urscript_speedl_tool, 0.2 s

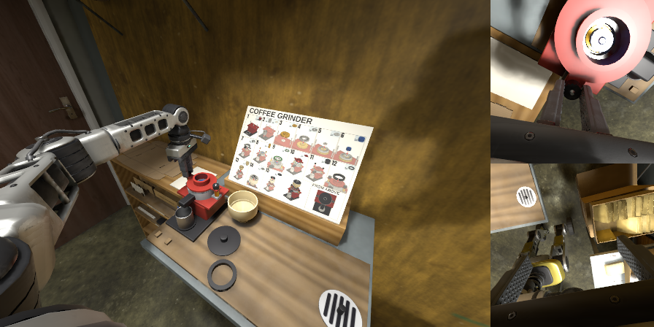R 372 8 -5, 0 100 0, 86 0 -51, 110. L -209 383 540, 0 100 0, -26 0 -96, 21. Base. Camera 549, 0 54 84, 100 0 0

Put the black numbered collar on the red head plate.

speedl(in_tool([0.000, 0.000, 0.000, 0.00, 0.00, 0.00]), a=5) # right
rq_move(0) # right
speedl(in_tool([-0.002, 0.000, 0.001, 0.00, 0.00, -0.34]), a=5) # left
rq_move(231) # left
set_base([0.000, 0.000, 0.00])
